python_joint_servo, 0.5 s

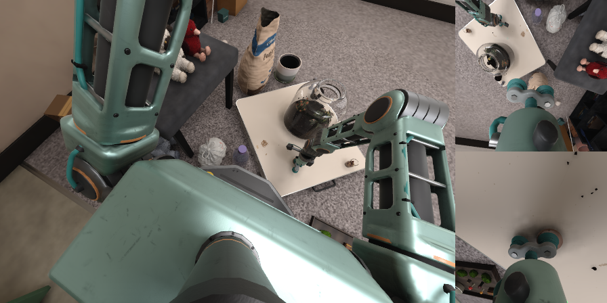R joints 96 -6 4 89 4 -18 86, 460 -195 76, -19 -3 -98, 97 16 -19, 0. L joints 143 -10 11 45 12 -97 3, 626 108 724, 0 0 -100, 0 100 0, 40. Torso joints 86. Camera 100 26 861, 32 17 -93, 46 -89 0
right.servo_j([1.671, -0.098, 0.068, 1.549, 0.073, -0.314, 1.497])
right.gripper.move(0.000)
left.servo_j([2.490, -0.178, 0.190, 0.786, 0.202, -1.688, 0.058])
left.gripper.move(0.040)
torso.move(0.086)

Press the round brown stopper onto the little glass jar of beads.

right.servo_j([1.710, -0.079, 0.057, 1.564, 0.066, -0.360, 1.478])
